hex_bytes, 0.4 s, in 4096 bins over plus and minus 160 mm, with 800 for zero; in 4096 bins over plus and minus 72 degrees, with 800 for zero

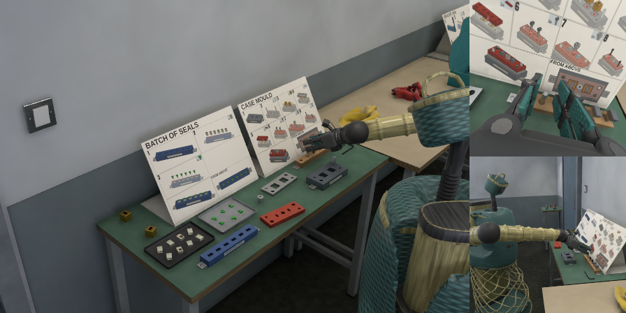R 309 969 1769, -61 53 59, 70 0 72, 31. Base. Camera 1058, 0 50 86, 100 0 0

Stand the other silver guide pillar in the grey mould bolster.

7CC7FE865800800800B82800800800
